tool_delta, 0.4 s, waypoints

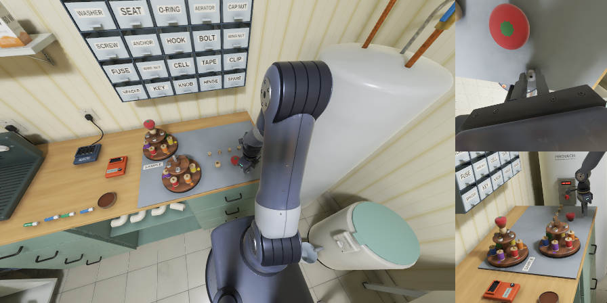R 105 662 408, 1 100 0, 74 -1 68, 20. Base. Camera 700, 0 78 62, 100 -1 0

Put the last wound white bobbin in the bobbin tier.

R584394427501501456480
